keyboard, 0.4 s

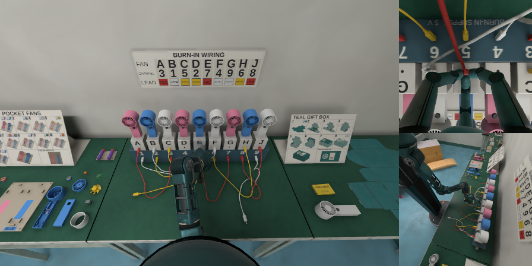R 1 619 491, -1 48 88, -87 -44 23, 1, tips 0 -12 150, 11 7 150, -1 1 146. Base. Head 0 46. Camera 757, 0 71 70, 100 0 0

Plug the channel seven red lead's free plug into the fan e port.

> d1 r1 w4 z18 index 0 0 -1 middle -1 1 1
